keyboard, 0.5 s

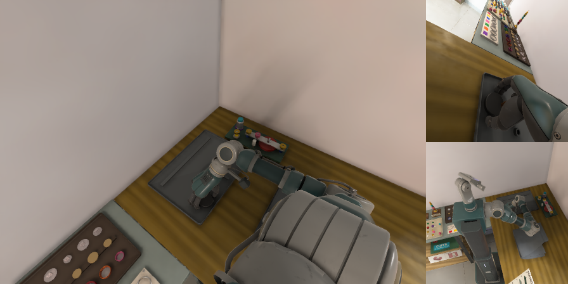R -27 664 311, -1 100 1, -85 0 -53, 59, tips 15 10 125, 24 85 125, 6 83 125, -10 40 66, -21 39 59. Base. Head -46 48. Camera 682, 0 75 67, 100 0 0

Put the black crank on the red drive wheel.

> x9 thumb 0 1 0 index 0 -6 0 middle 0 -3 0
